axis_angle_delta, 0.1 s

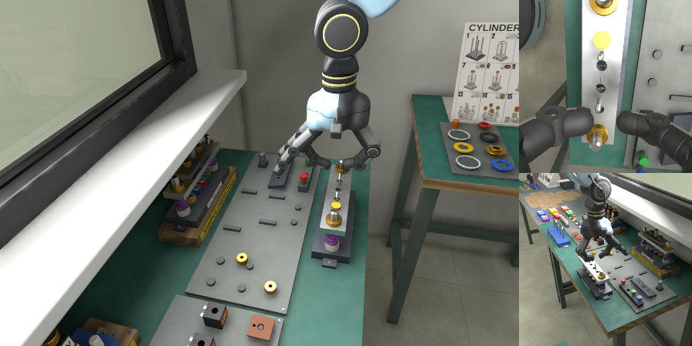R 735 -65 134, -4 -1 -100, 99 17 -4, 20, tips 0 -23 158, 30 115 164, 0 20 160, -30 120 161. Camera 610 511 561, 37 -71 -60, -90 -42 -7

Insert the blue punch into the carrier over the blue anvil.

position: 3.2 -5.4 -0.4; rotation: 0.00 0.00 1.00 4.5; gripper: 2.1; thumb: 0.0 -0.1 0.0; index: 0.0 0.9 -0.7; middle: 0.0 0.0 0.0; ring: 0.0 0.5 -0.4
